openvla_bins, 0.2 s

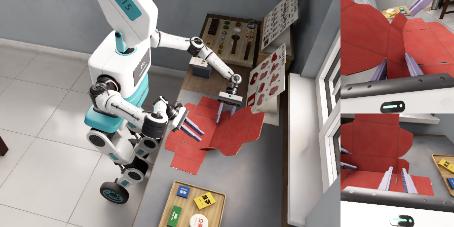R 147 114 1535, 75 62 22, -40 70 -59, 30. L 291 52 1692, -30 93 -20, -95 -26 20, 53. Base. Camera 1298, 2 -68 -74

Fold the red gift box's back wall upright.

111 106 140 166 144 168 140 121 127 129 127 131 130 86 128 128 128
